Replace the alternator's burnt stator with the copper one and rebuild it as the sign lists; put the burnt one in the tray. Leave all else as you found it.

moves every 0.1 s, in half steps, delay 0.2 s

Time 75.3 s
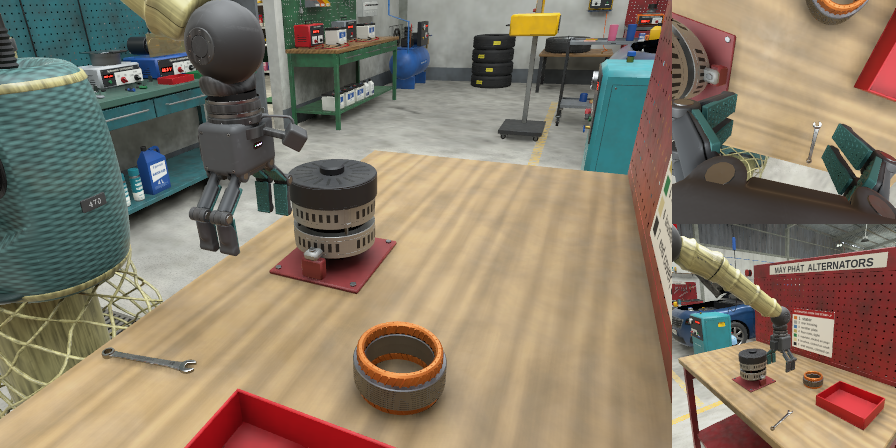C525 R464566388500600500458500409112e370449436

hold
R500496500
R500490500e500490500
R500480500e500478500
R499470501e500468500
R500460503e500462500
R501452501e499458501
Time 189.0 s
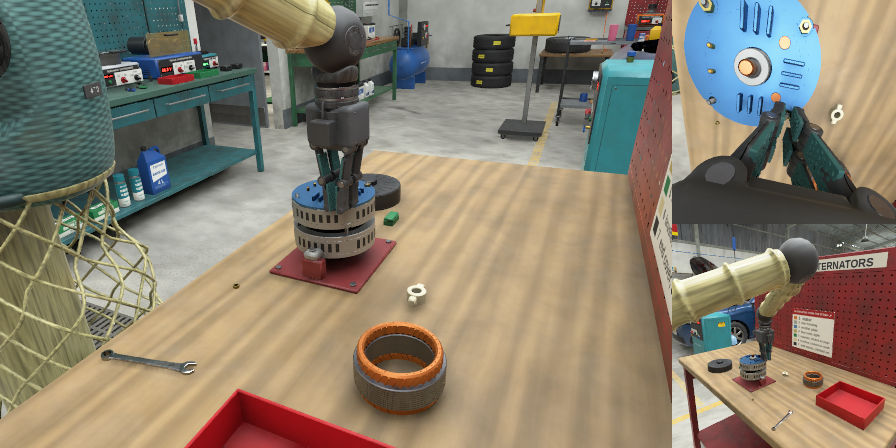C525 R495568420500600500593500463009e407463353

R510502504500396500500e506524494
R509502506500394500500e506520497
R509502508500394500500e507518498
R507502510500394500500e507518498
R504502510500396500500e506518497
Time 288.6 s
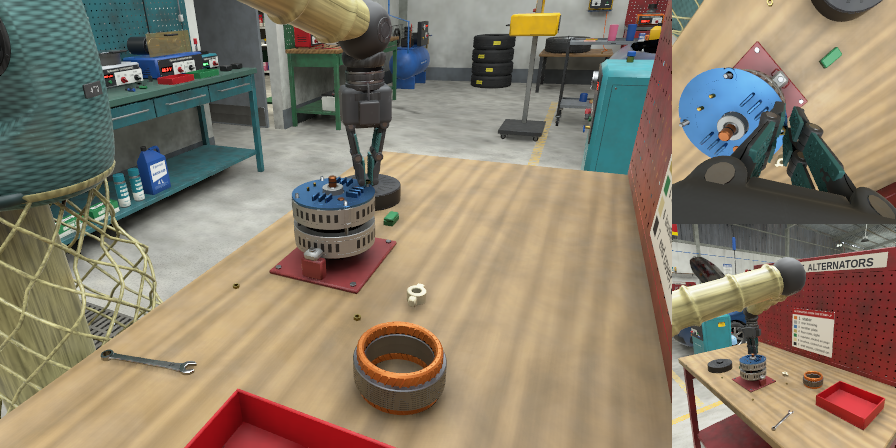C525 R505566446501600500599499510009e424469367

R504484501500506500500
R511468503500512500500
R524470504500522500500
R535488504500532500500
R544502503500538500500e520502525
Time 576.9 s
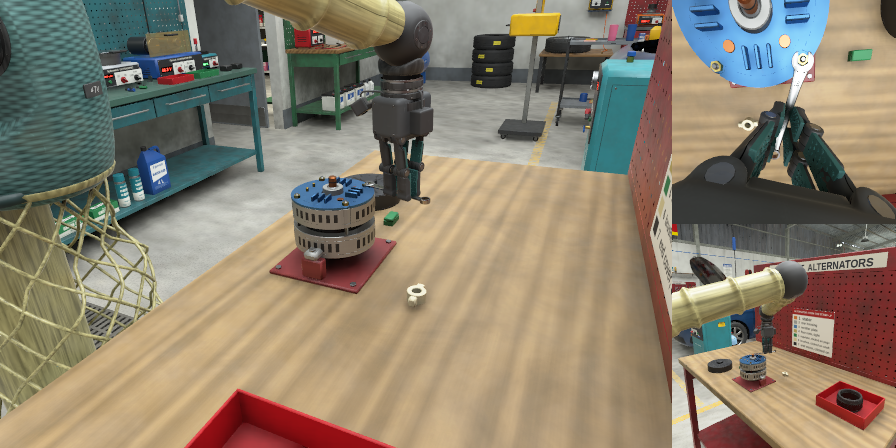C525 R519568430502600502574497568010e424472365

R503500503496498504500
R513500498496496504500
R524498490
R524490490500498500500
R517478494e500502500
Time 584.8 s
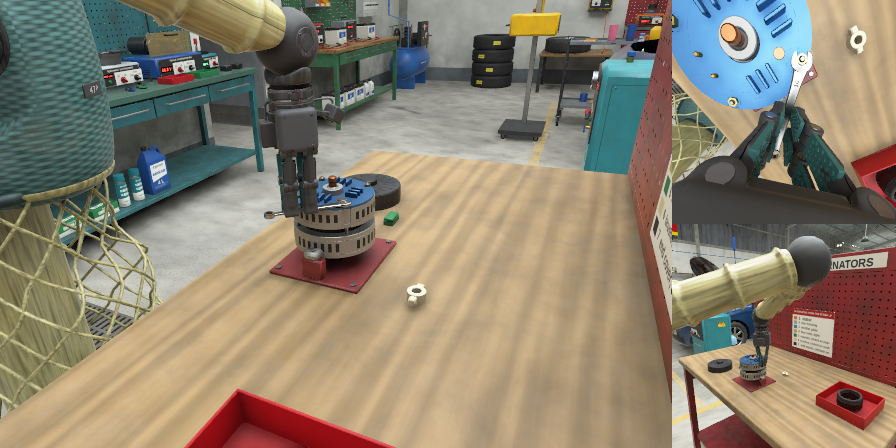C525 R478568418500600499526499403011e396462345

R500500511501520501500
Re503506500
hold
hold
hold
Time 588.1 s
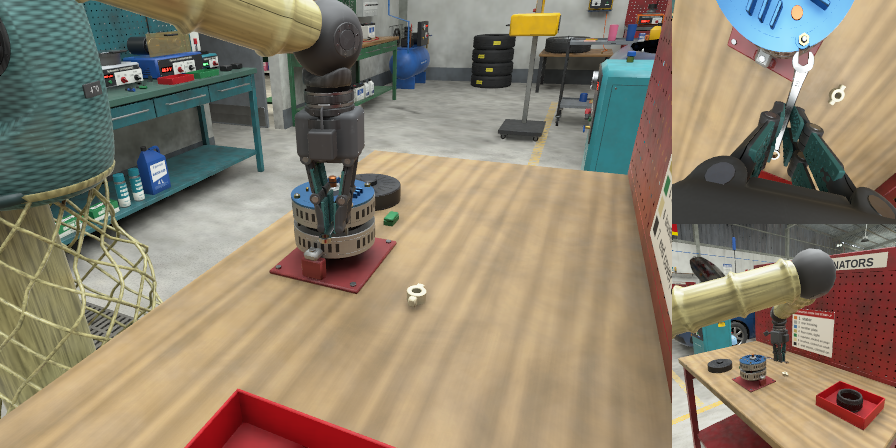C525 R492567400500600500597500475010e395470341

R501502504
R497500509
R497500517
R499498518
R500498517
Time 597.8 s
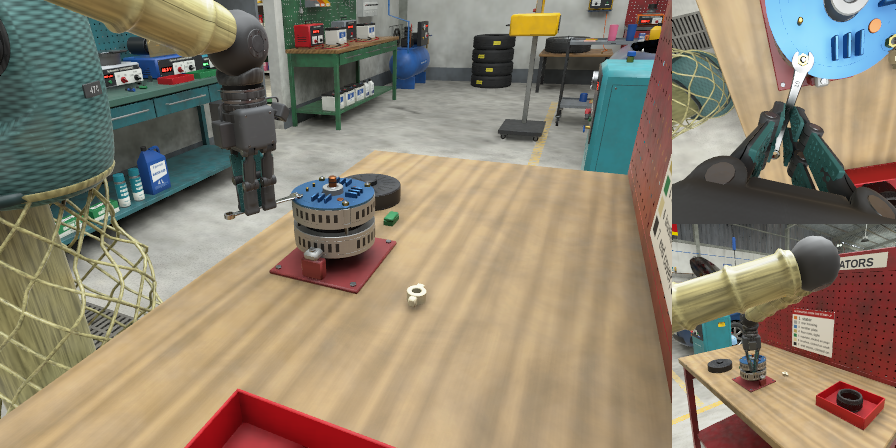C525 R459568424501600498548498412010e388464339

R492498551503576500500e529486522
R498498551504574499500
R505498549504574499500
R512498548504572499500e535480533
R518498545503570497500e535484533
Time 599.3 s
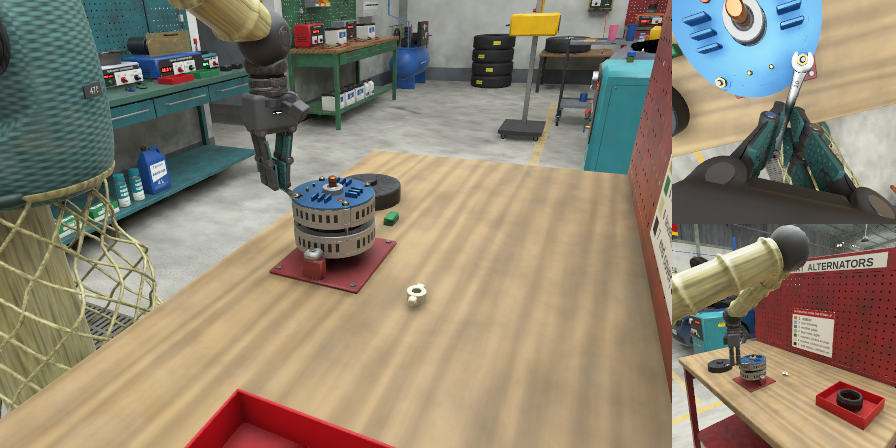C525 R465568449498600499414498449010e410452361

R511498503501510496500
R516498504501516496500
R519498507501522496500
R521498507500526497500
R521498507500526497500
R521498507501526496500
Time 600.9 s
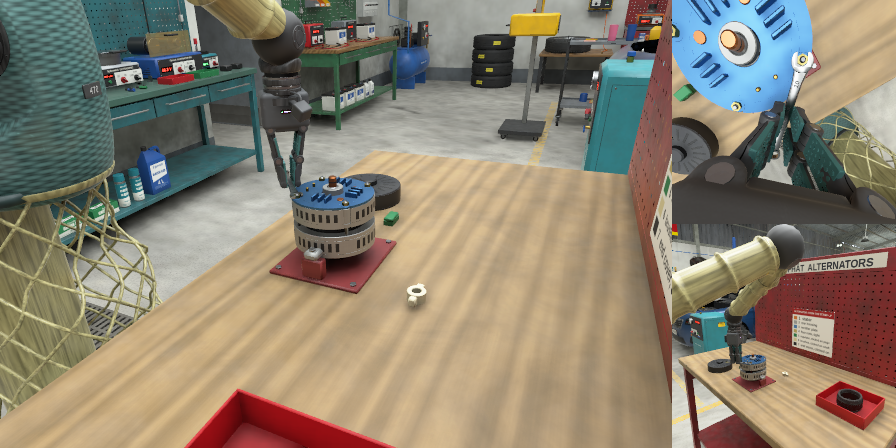C525 R471568451498600500402498479010e414450366

hold
hold
R504498499499498496500
R497498497500488494500e491504489
R490498507500488497500
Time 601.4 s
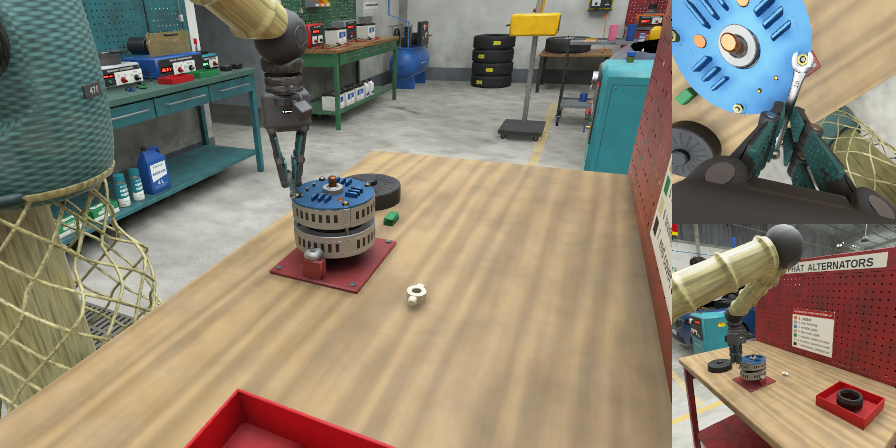C525 R471568451498600500402498480010e414450366

R486498517
R483496517500488500500
R478496509500476500500
R464494491500454500500e478508474
R456494474500438500500e465514458
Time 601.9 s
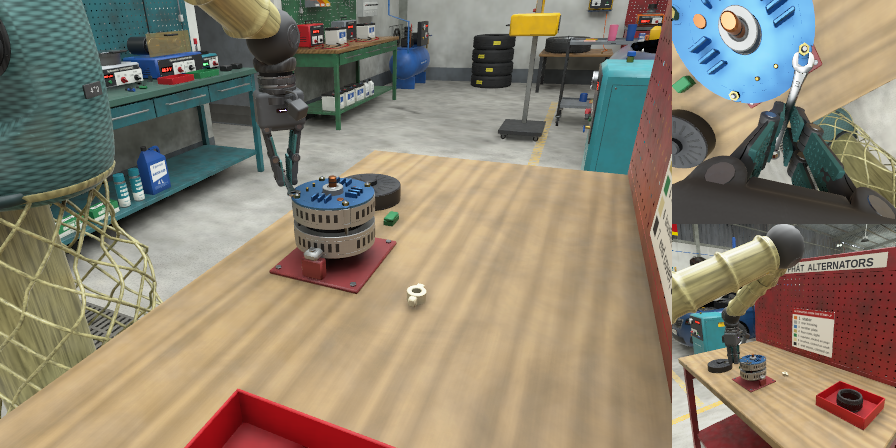C525 R468568454500600500405500469010e413449365

R454496461500426500500e455518448
R457496456499422501500e451522447
R464498451499422501500e448524447
R472498451499430501500e450524451
R484498459499446501500
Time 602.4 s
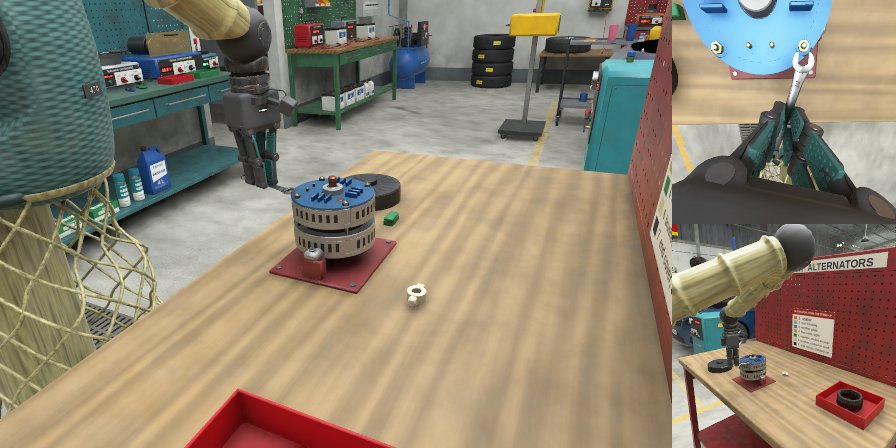C525 R457567446501600500436500423010e403453355

R491498472499462501500
R497498489499480501500
hold
hold
R500500500
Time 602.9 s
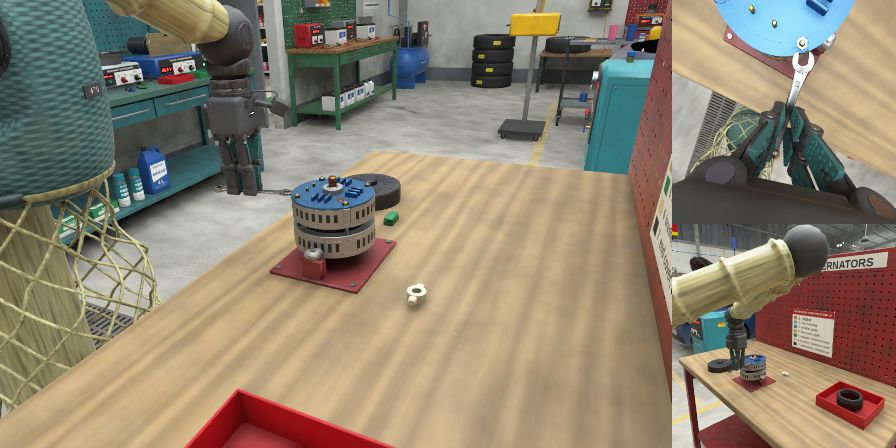C525 R453566437500600500476500403010e394457346

hold
hold
hold
hold
hold
R506504503500502500500
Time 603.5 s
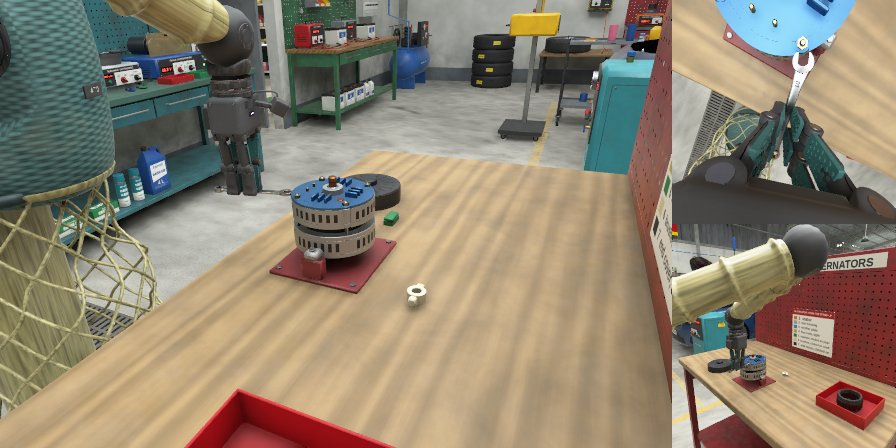C525 R453566437500600500476500403010e394457346

R513508504
R518506504
R520500502
R511500503
hold
hold
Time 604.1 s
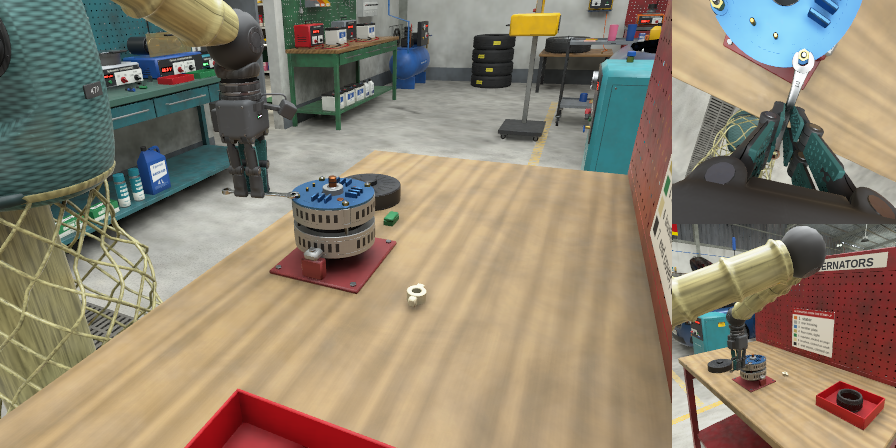C525 R457568438500600500475500403010e397457348

R500500503501500499500
hold
hold
R500498503500500500500
R500498506500504500500e504504501
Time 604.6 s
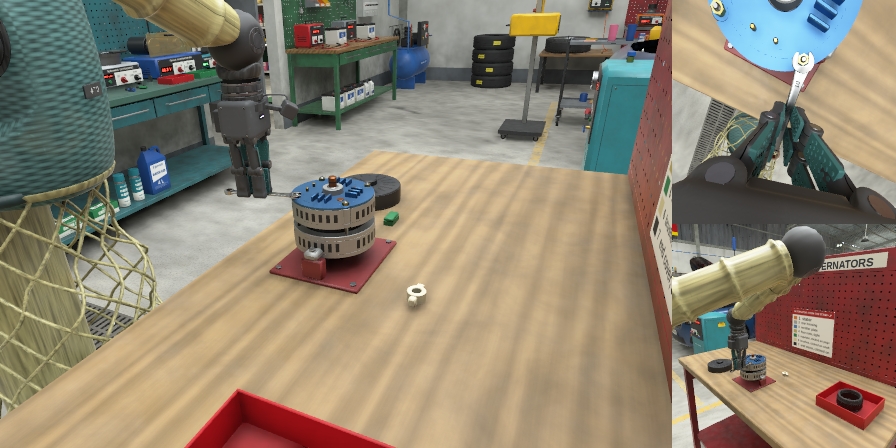C525 R457568438500600500474500403010e397457348

R500498508500508500500e507502504
R502500510500510500500e507500504
R502500510500512500500
R502500510500512500500
R503498511503512500500
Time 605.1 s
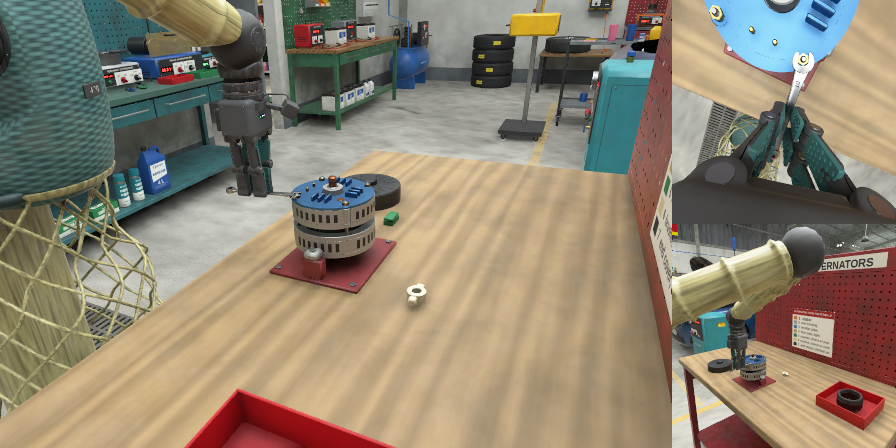C525 R457568439500600500468500405010e398457349

R503498514503518500500
R505498515503522500500
R506498517503522500500
R506498517503522500500
R506498517503522500500
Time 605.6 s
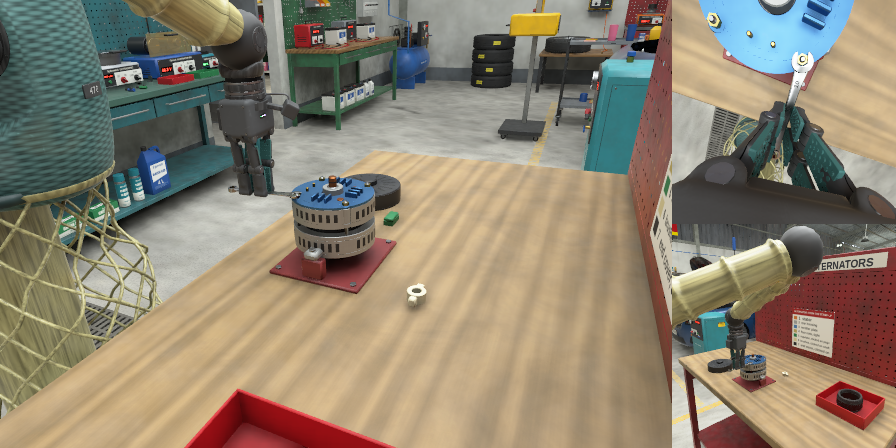C525 R458568440500600499461499408010e400456351

R506500517501522499500
R506500517503522500500
R506498517503522500500e507504504
R506500517504522499500
R507500515504522499500
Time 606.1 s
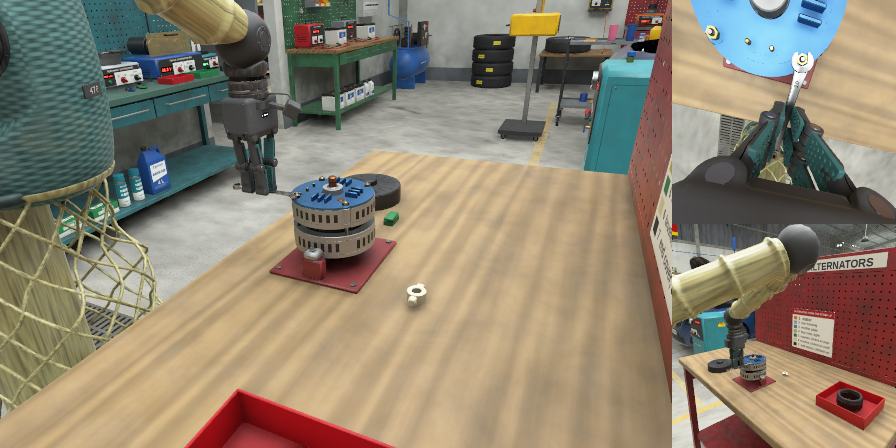C525 R458568442500600499451499413010e402455353

R509498517504522499500
R500498503500498500500
hold
hold
hold
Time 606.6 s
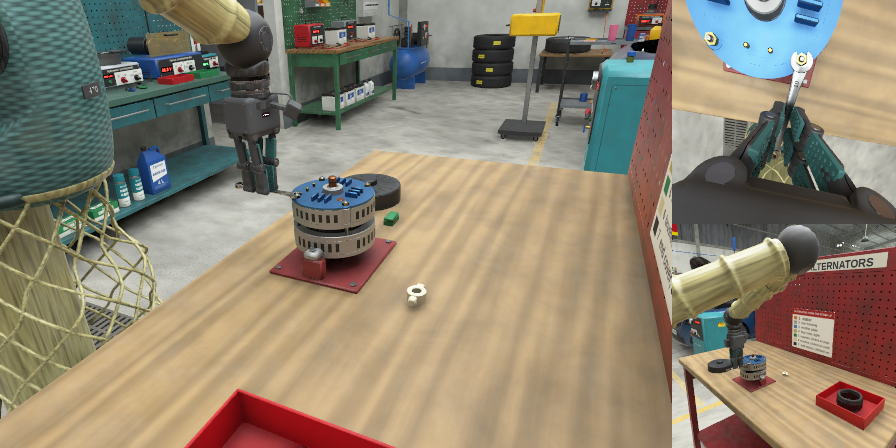C525 R459568442499600499449498414011e403454354

hold
R500498506
R499498504501500499500
R497498503504496499500
R489498503504494499500e487512485
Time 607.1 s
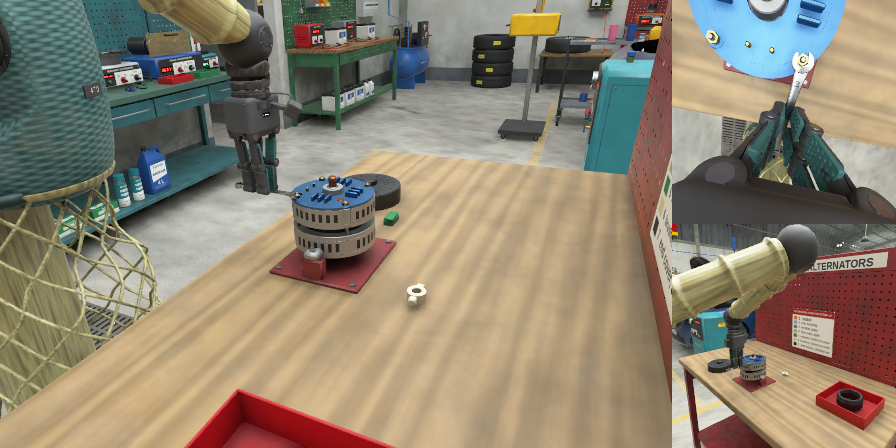C525 R459568442500600498450498414010e403454353

R475498506e487508485
R472492506
R480478506
R492476509500492500500
R504482513500482500500
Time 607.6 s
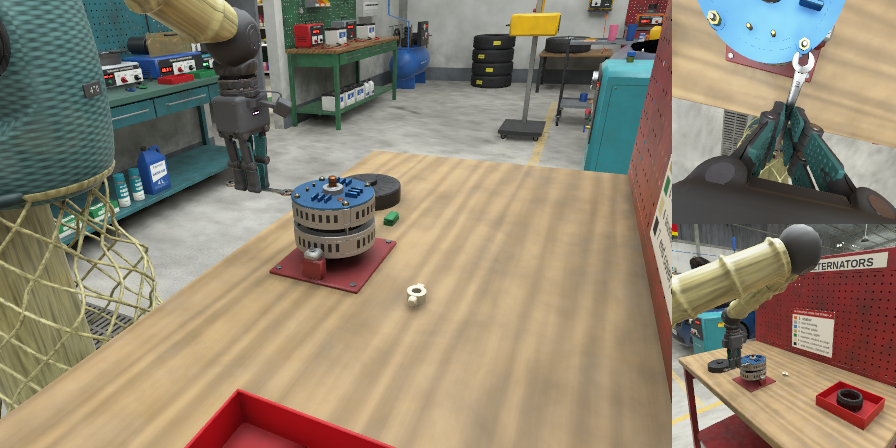C525 R454567443501600500452501412010e400455351

R513492515499474501500e514500511
R519496515499468501500e519506512
R519498515500464500500
R514498514500464500500
R517500517500464500500
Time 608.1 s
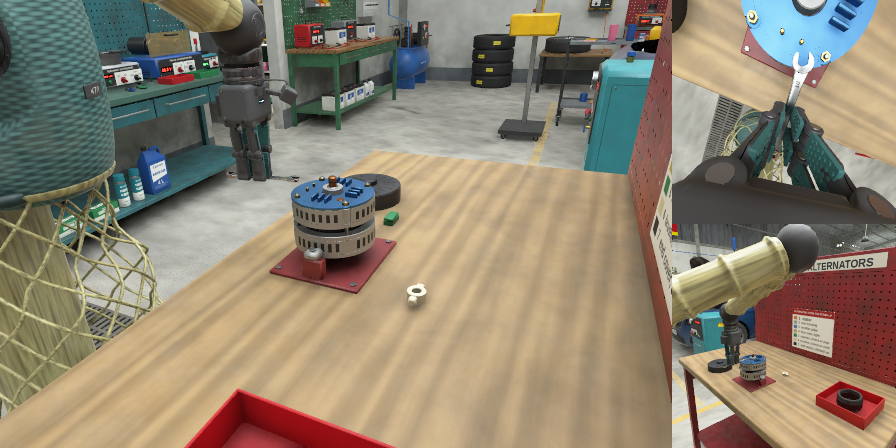C525 R457563447500600500475500403010e402454353

R523502519500466500500e523508514
R522508518500474500500
R516516510501484499500
R506516506501492499500
R500508503
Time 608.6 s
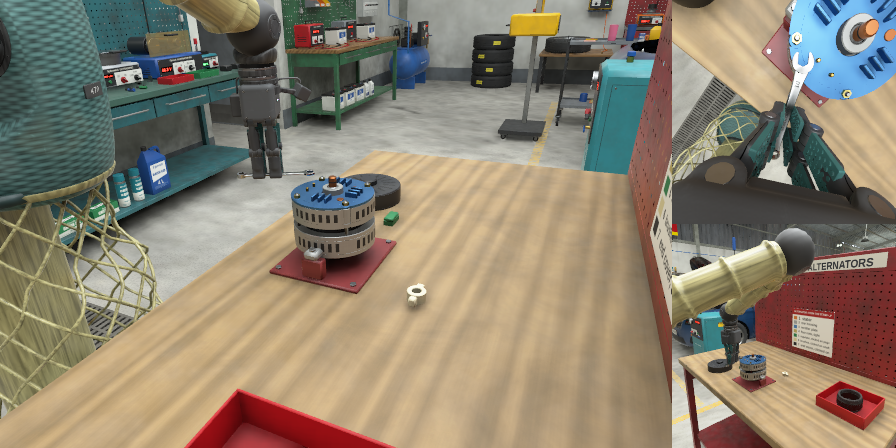C525 R462565451500600500501500400010e408456357

hold
hold
hold
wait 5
R507506504499498501500
R516510507499496501500
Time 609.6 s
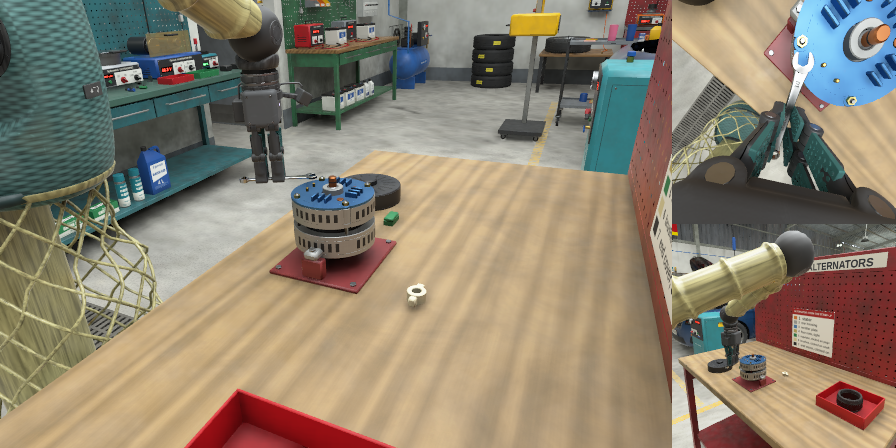C525 R462566451500600501502501400010e408456357

R521508510
R520502508
R510500507
R501500504
hold
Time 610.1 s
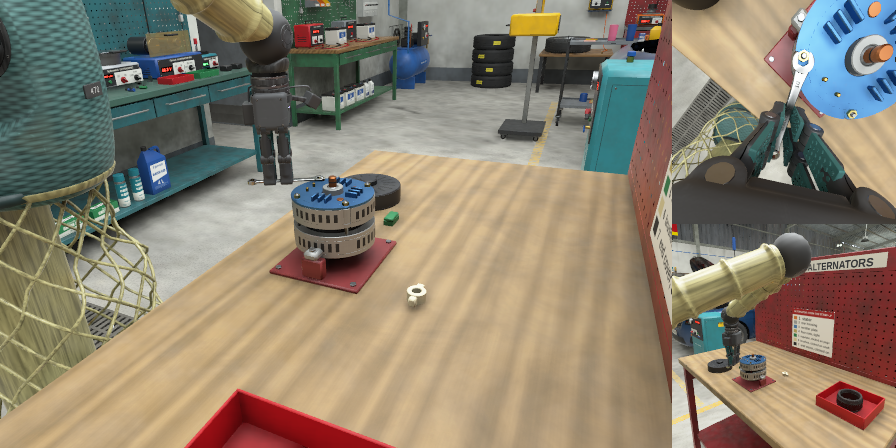C525 R466568452500600500504500400010e412456360

R497500503500498500500
hold
hold
R499500513500512500500e507502504
R500500523500528500500e514498514
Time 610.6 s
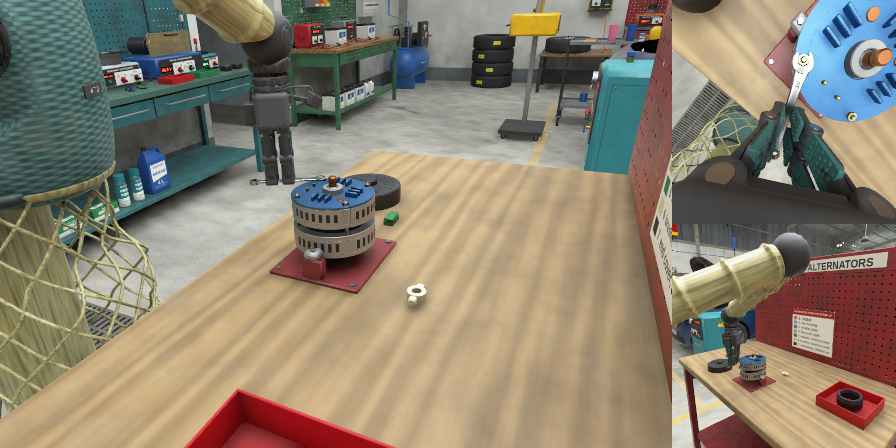C525 R466568452500600500503500400010e412456361

R502500530501538501500e517492522
R503498534501542501500e520490528
R508500535503548500500e522490529
R512500539503554500500e523488534
R518500539503560500500e526488539
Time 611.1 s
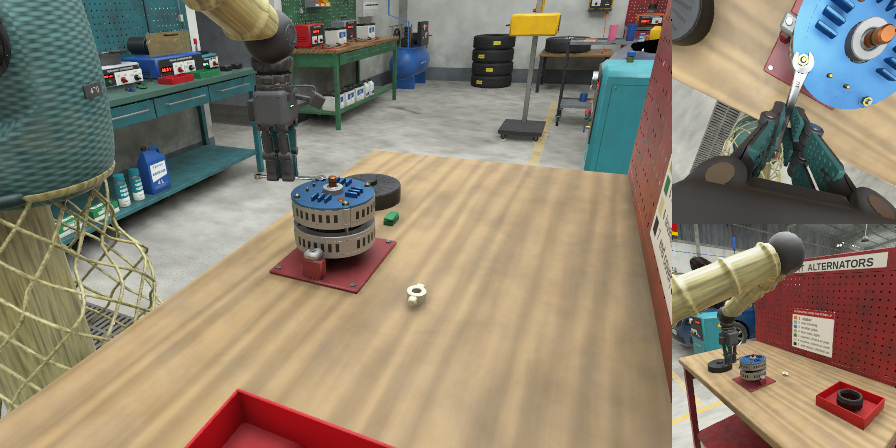C525 R467568458500600498472498404010e416454366

R522500541501564499500e525488535
R529500539503568497500e525486541
R535500536503570497500e523486542
R539500532503572497500e522488541
R544500526503574497500e519488538
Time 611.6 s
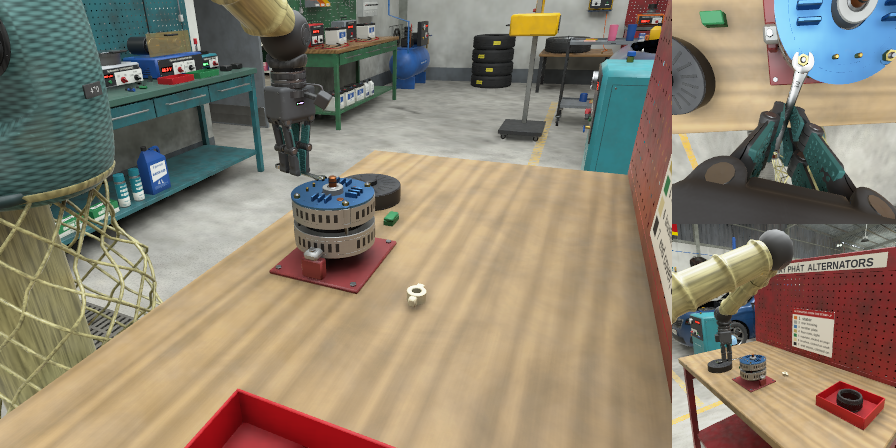C525 R474568468499600499420498440010e424449379

R547500520501574496500e518488536
R548500513501574496500e515488534
R548500508501572496500e512488531
R548500502501570496500e509486528
R545500496501568496500e506486525
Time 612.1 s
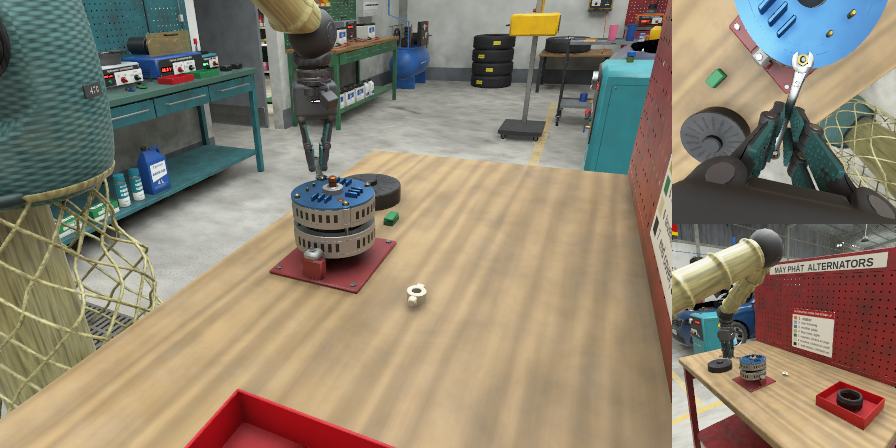C525 R484568472498600500400498495010e428447387

R544500492500566494500e503476534
R538500489499560496500e500454552
R532500490500554497500e493418596
R529500487499548496500e491406622
R525498488497542497500e489424615
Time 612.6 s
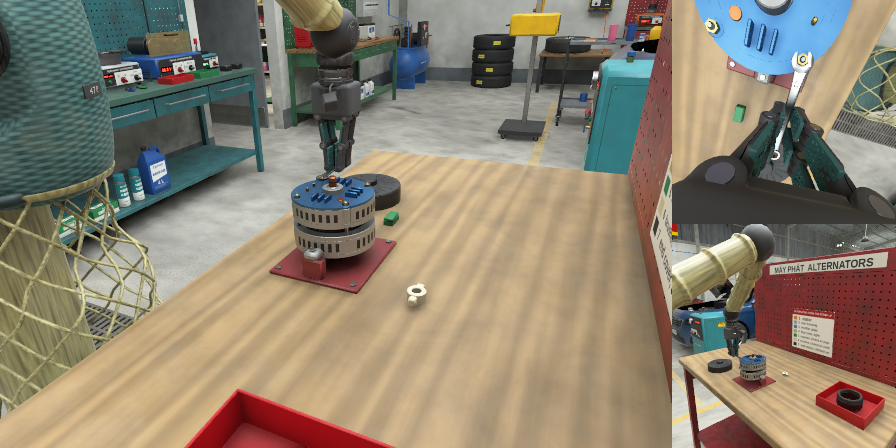C525 R494568470498600502413497550011e430437401

R518498490497530497500e493454577
Re496478541
hold
R508498497497510497500
hold
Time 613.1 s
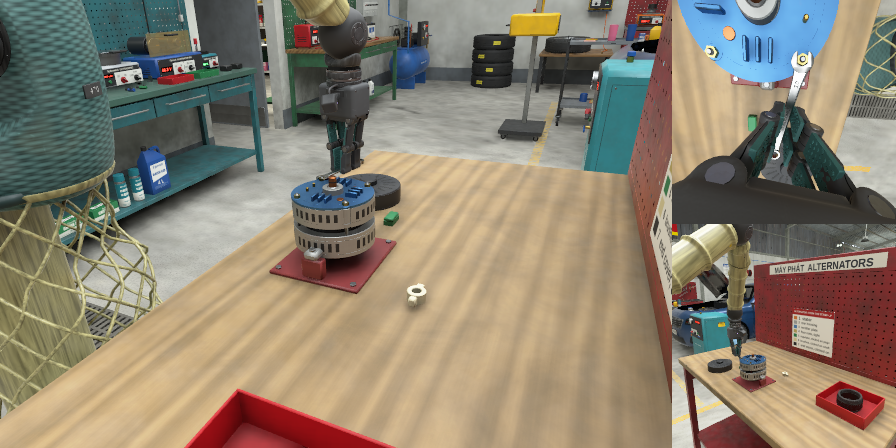C525 R497569468499600502422498563010e428428414

R507496498
R507496498497508497500
R501496501499498499500e498488520
R497496509499490499500e496482533
R502496521499490499500e499480550
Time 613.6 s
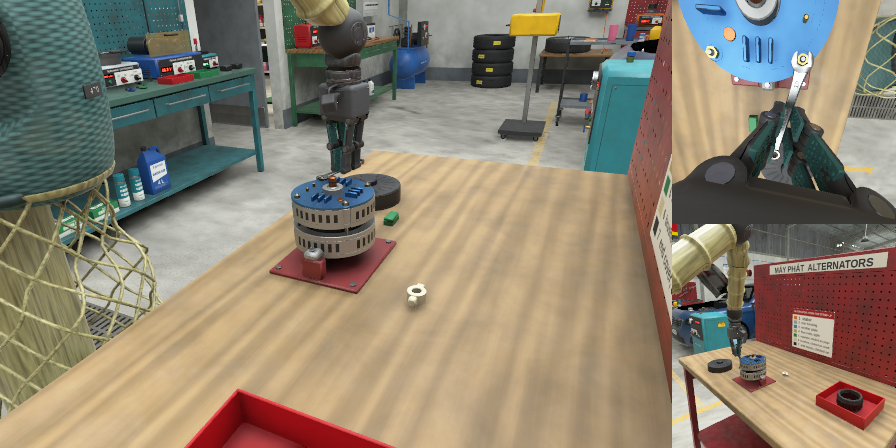C525 R497569468499600501422499563010e428427416

R505496530499492499500e502484558
R495496528500480500500e497482552
R476496522500460500500e492484526
R451496516500436500500e488490486
R434496514500416500500e485494458
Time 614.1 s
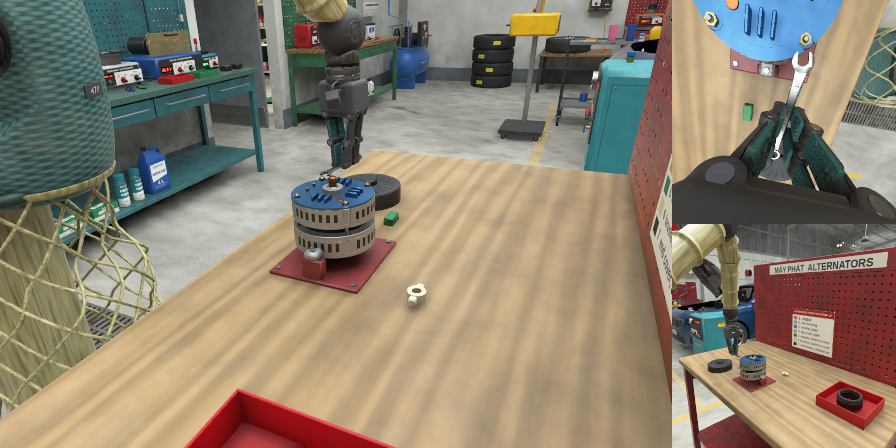C525 R495568475500600500412500547010e427422428

R427496504499408501500e482500441
R425496491499406501500e480504428
R427498477500404503500e479508418
R432498467500404503500e477512411
R438500454500404503500e474520403
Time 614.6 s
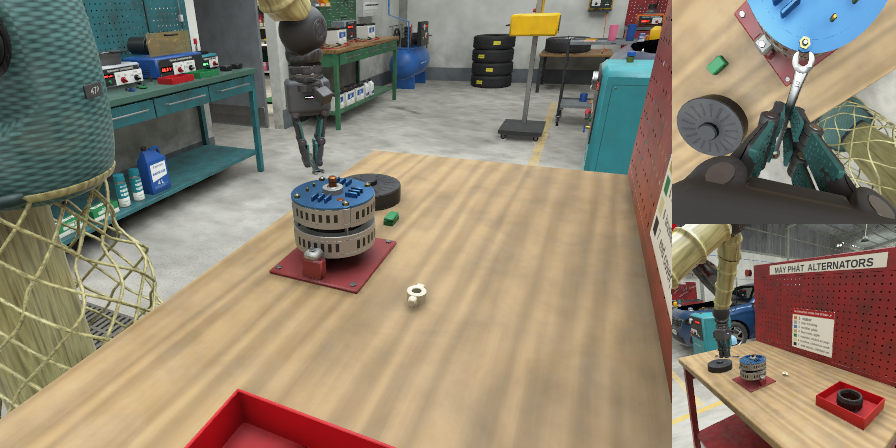C525 R478567475500600500404500473010e423421417

R448500444499404501500e470526396
R461498437499408501500e467532396
R472498437499412501500e466534403
R483500445499430501500
R492500462499452501500
